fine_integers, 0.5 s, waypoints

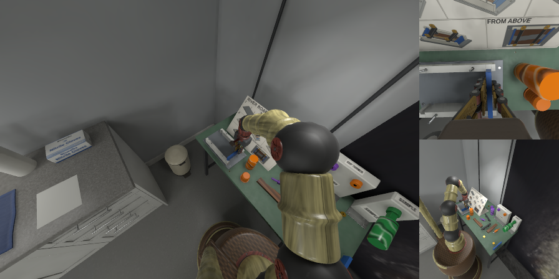R 480 403 75, 0 0 -100, -18 -98 0, 11. Base. Camera 29 245 877, 41 37 -83, 67 -74 0
48028,40269,7498,-31290,2807,38,1089,0,0,0

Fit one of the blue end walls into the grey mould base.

48048,40422,4281,-31296,2802,53,38,-5,2,4
